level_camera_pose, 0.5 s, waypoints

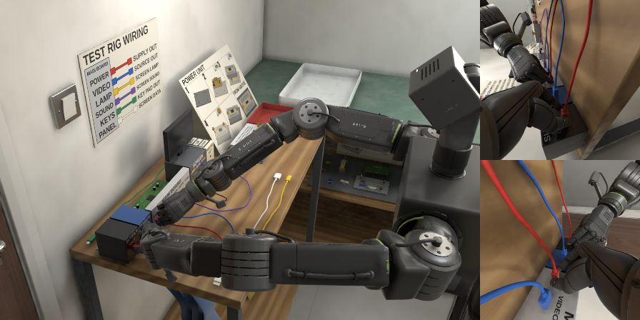R -210 813 994, -71 65 29, -38 -1 -92, 4, tips 11 27 105, 14 49 106, 5 37 53, -9 37 47, -18 35 43. L -251 813 887, -72 64 28, -34 3 -94, 3, tips 11 -28 105, 13 -49 107, 5 -38 53, -8 -36 47, -18 -35 43. Base. Camera 851, 0 53 85, 100 -1 0
R447703498429565529462499408004t500500500i500500500m500500500r500500500l500500500 L437703472428564528466503406003t500500500i500500500m500500500r500500500l500500500 B500500500

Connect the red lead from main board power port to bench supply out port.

R447703499429565529462499407013t500494500i499509499m500500502r500499502l500500502 L437703472428564528466503406014t501507499i500491499m500501503r500500501l500501501 B499500500
